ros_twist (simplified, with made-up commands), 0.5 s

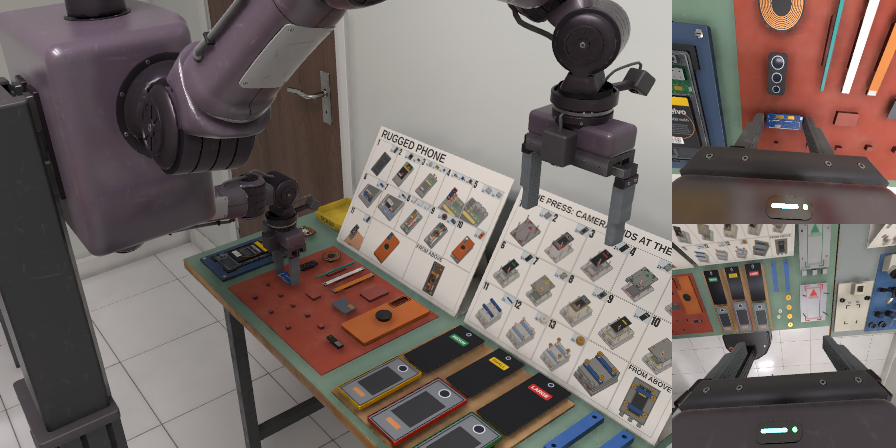R 426 -447 453, 0 0 -100, 0 -100 0, 110. L 426 276 22, 0 0 -100, 1 -100 0, 57. Base. Camera -194 -896 838, 48 74 -47, 82 -57 -6

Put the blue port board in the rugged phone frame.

right_twist: {linear: {x: 0.000, y: 0.000, z: 0.000}, angular: {x: 0.00, y: 0.00, z: 0.00}}
right_gripper: {position: 0.110}
left_twist: {linear: {x: -0.002, y: 0.000, z: 0.018}, angular: {x: 0.00, y: 0.00, z: 0.00}}
left_gripper: {position: 0.042}
cmd_vel: {linear: {x: 0.000, y: 0.000}, angular: {z: 0.000}}
